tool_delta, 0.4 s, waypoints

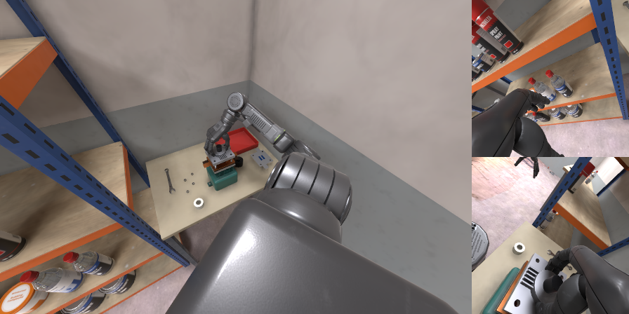R -75 494 491, 0 100 -1, -88 -1 -48, 49, tips 15 12 124, 24 76 125, 7 76 125, -10 43 56, -22 42 51. L -394 573 -70, 0 100 0, 80 0 -60, 96, tips 15 12 123, 21 -106 124, 4 -106 125, -13 -107 122, -28 -104 102. Base. Head -58 47. Camera 715, 0 74 68, 100 0 0

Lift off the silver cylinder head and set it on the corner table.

R558404490501498522485t502529494i498486497m500486496r500500500l501500500 L500500500 B500500500 E500500
